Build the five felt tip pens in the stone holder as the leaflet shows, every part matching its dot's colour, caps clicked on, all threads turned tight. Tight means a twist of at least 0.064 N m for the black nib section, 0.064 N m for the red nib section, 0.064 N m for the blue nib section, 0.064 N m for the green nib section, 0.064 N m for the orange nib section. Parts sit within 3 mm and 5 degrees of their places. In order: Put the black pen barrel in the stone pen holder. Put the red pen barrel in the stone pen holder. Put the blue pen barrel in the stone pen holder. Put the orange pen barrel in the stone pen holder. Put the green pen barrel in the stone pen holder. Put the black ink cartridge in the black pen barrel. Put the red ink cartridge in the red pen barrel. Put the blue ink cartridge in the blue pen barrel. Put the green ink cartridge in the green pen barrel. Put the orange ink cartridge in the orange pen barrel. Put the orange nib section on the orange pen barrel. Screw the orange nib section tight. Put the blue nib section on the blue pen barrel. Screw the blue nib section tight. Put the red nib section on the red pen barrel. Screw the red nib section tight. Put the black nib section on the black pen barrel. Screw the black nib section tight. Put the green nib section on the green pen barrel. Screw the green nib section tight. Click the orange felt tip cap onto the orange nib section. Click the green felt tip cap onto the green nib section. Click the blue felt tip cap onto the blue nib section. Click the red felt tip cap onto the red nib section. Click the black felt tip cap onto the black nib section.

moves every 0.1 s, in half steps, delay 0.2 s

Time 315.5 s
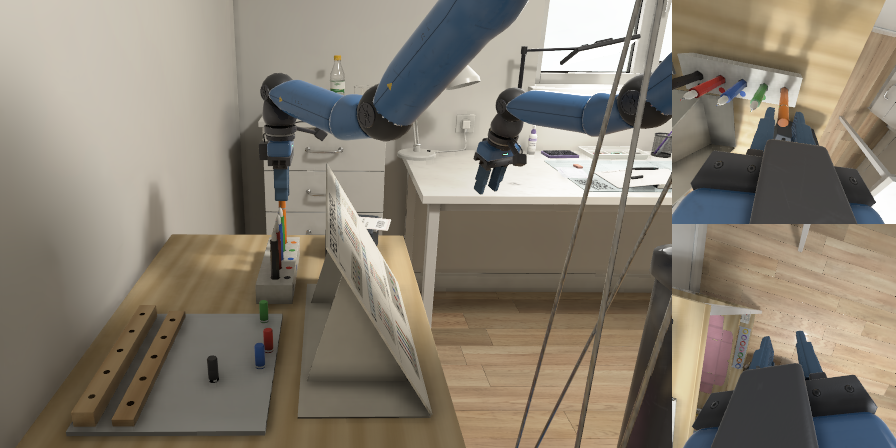C521 R597604588490595530590495544034e640536501 L473598551500600500500500600027e524540490

L501464498
L501458498
L497462496501506498500
L488474492503520499500
L480488486505534498500
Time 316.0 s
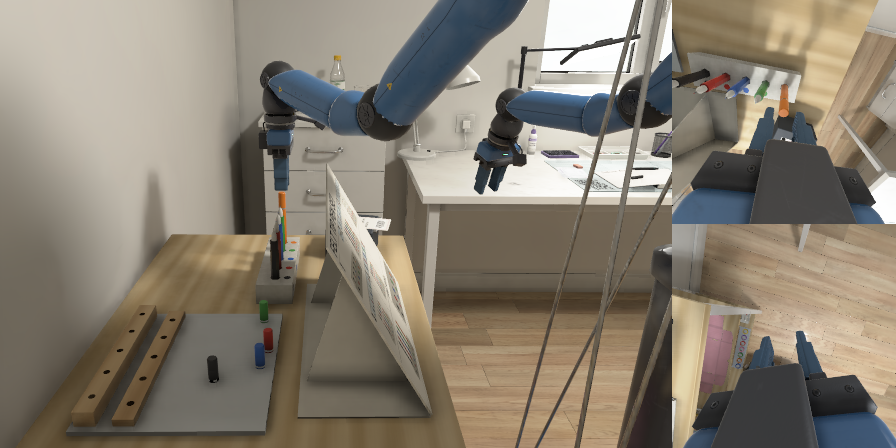C521 R597604588490595530590495544034e640536501 L473590551500600500502500600034e524540490

L473498478506546496500
L467504472508556497500
L466508470510560498500
L466510470511560501500
L466514470510560503500
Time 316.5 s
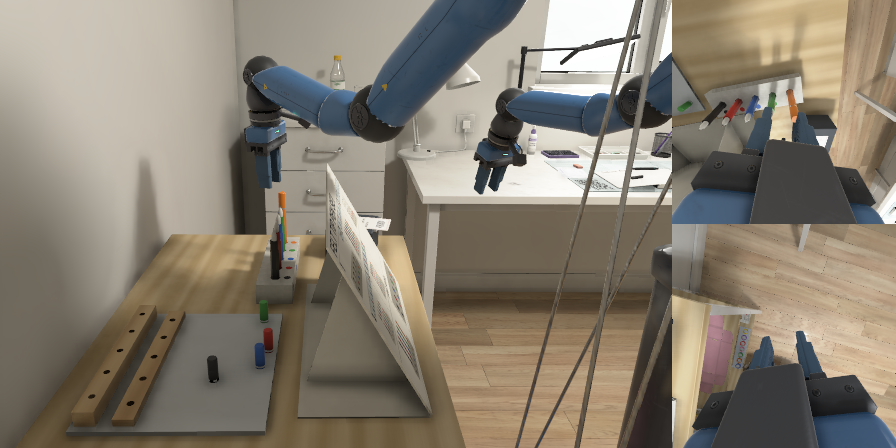C521 R597605588490595530590495544034e640536501 L466589546503600505541494591034e521540487

L466518470510560503500
L468520470510558503500
L467522472511558505500
L465526471512560508500
L465526471512558508500
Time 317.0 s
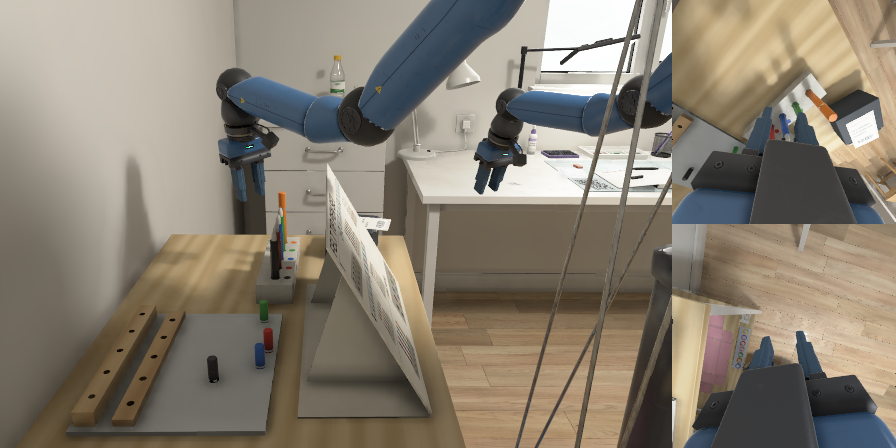C521 R597604588490595530590495544034e640536501 L457594538506599513583488554034e516540481

L470526476512554508500
L475526479512546508500
L481520484508534506500
L487512489505522507500
hold
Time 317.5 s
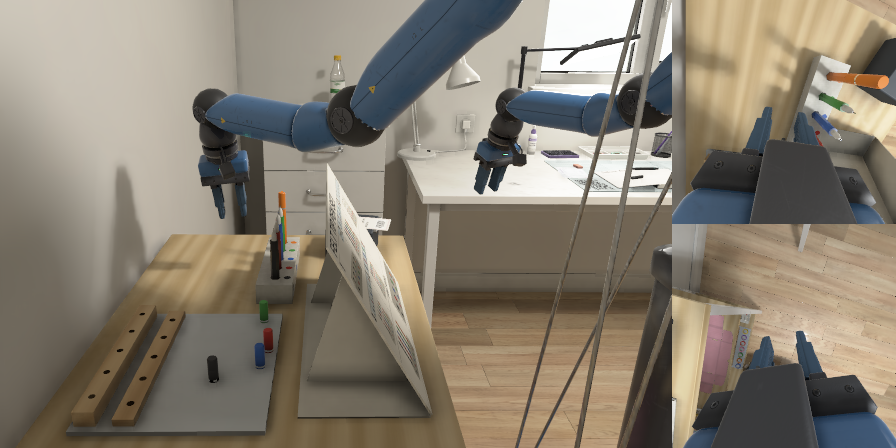C521 R597604588490595530590495544034e640536501 L448602531508598520600491503034e511539476

hold
L500498500500500500500
hold
R500498500
R500488500e500490500 L501490498e500490500
R500472500e500472500 L501472498e500472500
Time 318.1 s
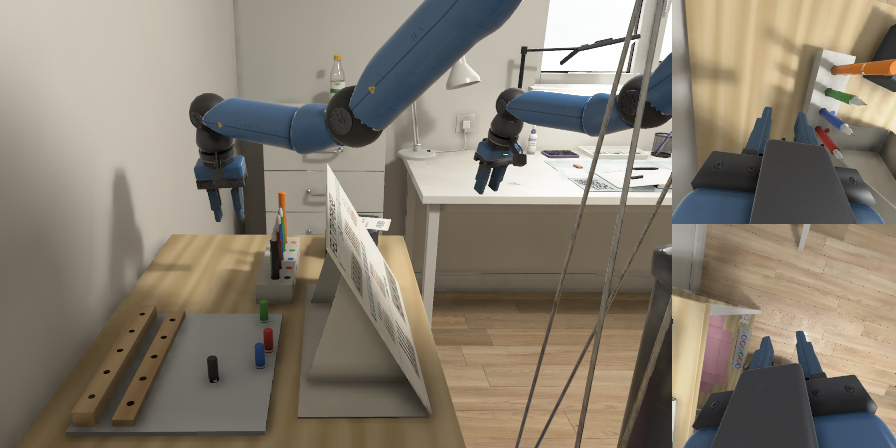C521 R597604588490595530590495544034e640536501 L447603530507598521600493499034e511540475

R501460498e500460500 L500458500e499460502
R501458498e500458500 L502456501e499458502
R501464498e500460500 L503462499e500460500
R500476500e500474500 L501476498e500474500
hold
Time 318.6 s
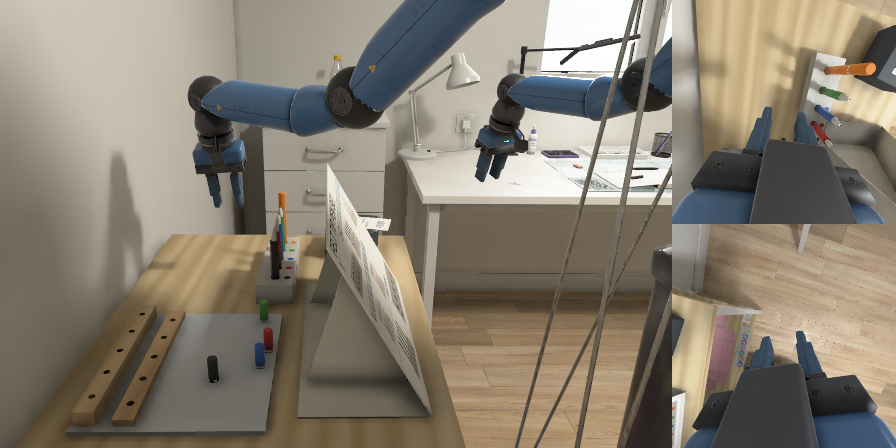C521 R597596588490595530590495544034e640529501 L447594530507598521600493499034e511532475

hold
hold
B499492507
B498478520
B496464533
